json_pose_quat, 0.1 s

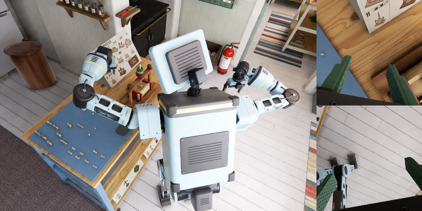R 326 -380 939, 1 -1 -100, 1 -100 1, 110. L 550 429 1024, 31 2 -95, 5 -100 0, 57. Base. Camera -501 345 1892, 63 -16 -76, -20 -98 4
{"right": {"position": [0.326, -0.380, 0.939], "rotation": [0.003, 1.000, 0.004, 0.005], "gripper": 0.110}, "left": {"position": [0.550, 0.429, 1.024], "rotation": [0.004, -0.988, -0.026, -0.155], "gripper": 0.057}, "base": [0.000, 0.000, 0.000]}

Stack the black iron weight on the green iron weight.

{"left": {"position": [0.554, 0.473, 0.996], "rotation": [0.006, -0.987, -0.027, -0.156]}}
